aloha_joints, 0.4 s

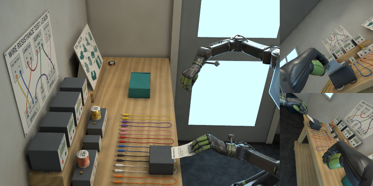R joints 81 64 -81 105 94 -43 -10, 518 -202 163, 14 15 -98, 65 73 21, 0, tips 15 41 124, 21 51 125, 4 49 125, -13 51 122, -27 53 109. L joints 38 57 -77 113 -61 -65 115, 538 234 117, 91 1 -42, -42 1 -91, 0, tips 15 -44 123, 20 -54 126, 4 -54 125, -12 -49 120, -28 -50 109. Torso joints 450. Base. Camera 749 1286 1051, 3 -85 -53, -100 -3 0
[0.661, 1.003, -1.338, 1.980, -1.066, -1.132, 2.012, 0.00, 0.015, -0.044, 0.123, 0.020, -0.054, 0.126, 0.004, -0.054, 0.125, -0.012, -0.049, 0.120, -0.028, -0.050, 0.109, 1.405, 1.109, -1.408, 1.829, 1.636, -0.756, -0.181, 0.00, 0.015, 0.041, 0.124, 0.021, 0.051, 0.125, 0.004, 0.049, 0.125, -0.013, 0.051, 0.122, -0.027, 0.053, 0.109, 0.450, 0.000, 0.000, 0.000]

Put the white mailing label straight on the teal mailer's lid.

[0.694, 0.992, -1.298, 2.125, -0.950, -1.173, 1.833, 0.00, 0.017, -0.056, 0.118, 0.020, -0.043, 0.122, 0.005, -0.049, 0.123, -0.012, -0.049, 0.120, -0.028, -0.050, 0.109, 1.405, 1.110, -1.408, 1.831, 1.636, -0.756, -0.181, 0.00, 0.016, 0.045, 0.123, 0.021, 0.049, 0.125, 0.004, 0.049, 0.124, -0.013, 0.051, 0.122, -0.027, 0.054, 0.109, 0.450, 0.000, 0.000, 0.000]
